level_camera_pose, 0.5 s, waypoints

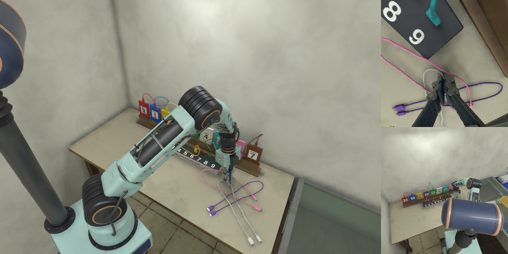R 205 843 656, 12 98 -18, 84 0 54, 2. Base. Camera 865, 2 62 78, 100 -3 0
R551711414512598482584500554002 B500500500

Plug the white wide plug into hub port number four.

R544664416512598481584500554000
